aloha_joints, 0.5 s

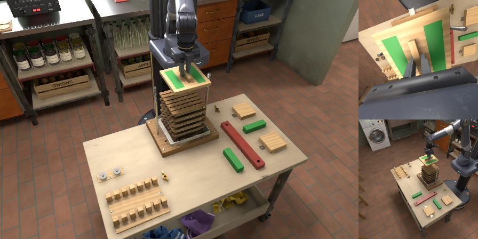R joints 20 27 82 0 71 -20, 481 -153 396, 0 0 -100, 0 100 0, 16. Torso joints 583. Base. Camera 1336 -583 1055, -64 31 -70, 42 91 1
[0.350, 0.470, 1.429, 0.000, 1.241, -0.346, 0.14, 0.583, 0.000, 0.000, 0.000]

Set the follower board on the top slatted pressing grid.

[0.353, 0.520, 1.584, 0.000, 1.034, -0.349, 0.00, 0.583, 0.000, 0.000, 0.000]
